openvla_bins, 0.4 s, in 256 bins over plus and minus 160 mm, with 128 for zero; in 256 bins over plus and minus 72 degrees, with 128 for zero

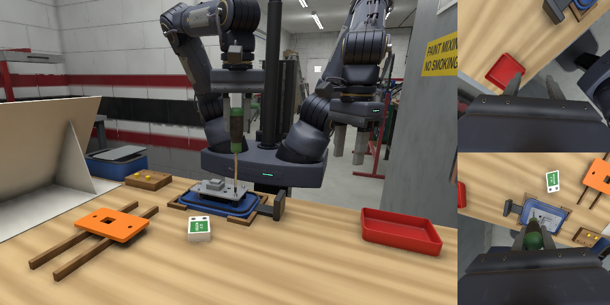R 17 -59 577, -1 96 29, -100 -1 -1, 29. L 267 6 579, -1 96 28, -27 -27 92, 52. Base. Camera 1198, 1 -96 -28

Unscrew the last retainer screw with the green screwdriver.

128 134 130 128 86 116 0 128 128 128 128 128 128 121 128 128 128
